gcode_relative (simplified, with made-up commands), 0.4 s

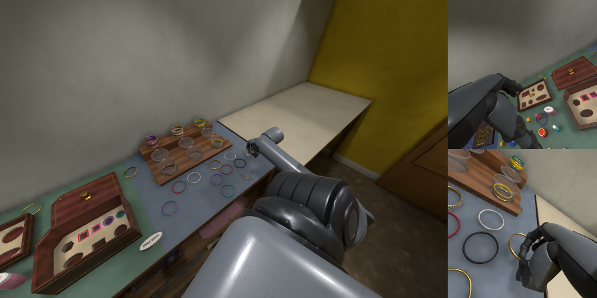R 316 -640 35, -3 0 -100, 84 -54 -2, 0, tips 17 38 107, 24 52 109, 6 45 64, -13 42 57. L 536 274 383, 0 0 -100, -100 0 0, 96, tips 17 13 122, 29 -106 123, 6 -107 125, -18 -107 121. Base. Head -54 43. Camera 98 -67 630, 43 -59 -68, -81 -59 0

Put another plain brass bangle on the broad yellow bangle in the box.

T1 G91 G1 X71.2 Y6.3 Z44.2 A0.4 B7.3 C12.5 S0.0
T1 M100 (index) 0.0 -1.3 -0.4
